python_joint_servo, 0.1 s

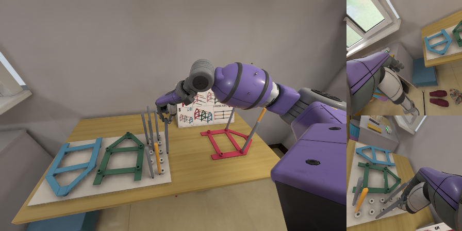R joints 76 72 -47 122 74 -66 18, 466 -234 276, 3 1 -100, 87 49 4, 0, tips 15 36 124, 16 58 125, 7 44 68, -10 40 59. L joints -1 60 72 125 83 -105 7, 295 456 366, 0 0 -100, -100 0 0, 96, tips 15 12 123, 21 -106 124, 4 -106 125, -13 -107 122. Torso joints 469. Base. Head -34 38. Camera 140 -48 591, 65 -44 -62, -56 -83 0
right.servo_j([1.322, 1.255, -0.822, 2.133, 1.293, -1.143, 0.312])
right.gripper.move(0.000)
right.move_thumb(0.015, 0.036, 0.124)
right.move_index(0.016, 0.058, 0.125)
right.move_middle(0.007, 0.044, 0.068)
right.move_ring(-0.010, 0.040, 0.059)
left.servo_j([-0.024, 1.055, 1.253, 2.187, 1.450, -1.835, 0.126])
left.gripper.move(0.096)
left.move_thumb(0.015, 0.012, 0.123)
left.move_index(0.021, -0.106, 0.124)
left.move_middle(0.004, -0.106, 0.125)
left.move_ring(-0.013, -0.107, 0.122)
torso.move(0.469)
base.move(0.000, 0.000, 0.000)
head.move(-0.593, 0.663)

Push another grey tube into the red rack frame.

right.servo_j([1.342, 1.340, -0.770, 2.085, 1.384, -1.160, 0.269])
right.move_thumb(0.016, 0.046, 0.121)
right.move_index(0.018, 0.047, 0.121)
right.move_middle(0.007, 0.043, 0.065)
right.move_ring(-0.010, 0.041, 0.057)
